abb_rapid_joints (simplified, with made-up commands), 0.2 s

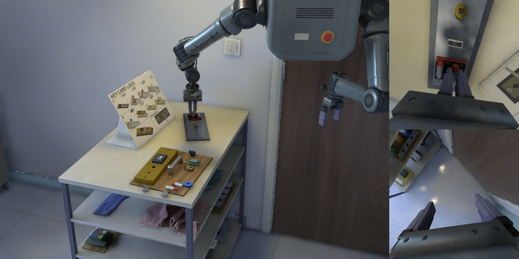R joints -34 6 -20 123 33 -82 127, 235 -176 107, 9 7 -99, 63 -78 1, 94. L joints 25 50 -41 61 -64 -26 86, 419 490 47, -1 0 -100, -14 99 0, 12. Torso joints 608. Base. Camera -1853 307 1040, 90 7 -43, 7 -100 -1
T_ROB_R: MoveAbsJ [-34.1,5.8,-19.7,123.3,32.7,-81.6,127.5], v10, fine, tool0;
T_ROB_R: g_MoveTo 94.0;
T_ROB_L: MoveAbsJ [25.3,50.4,-40.9,61.2,-64.4,-26.4,85.7], v10, fine, tool0;
T_ROB_L: g_MoveTo 12.5;
Set_torso [608.0];
Set_base [0.0,0.0,0.0];

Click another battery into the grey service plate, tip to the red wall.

T_ROB_L: MoveAbsJ [25.2,50.5,-40.9,61.4,-64.3,-26.5,85.8], v10, fine, tool0;
T_ROB_L: g_MoveTo 10.0;
Set_base [0.0,-0.1,0.0];
